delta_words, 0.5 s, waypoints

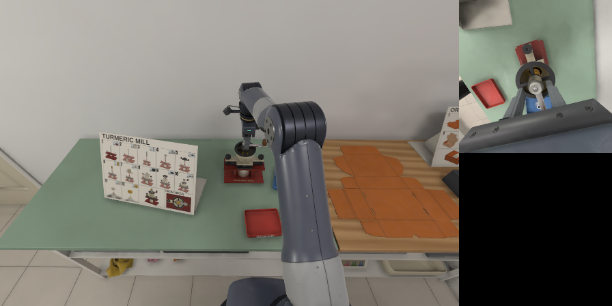R 72 563 618, 0 100 1, 0 -1 100, 44. Base. Camera 781, 0 71 70, 100 0 0

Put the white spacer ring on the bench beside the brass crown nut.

R left 1 close 35 B500500500
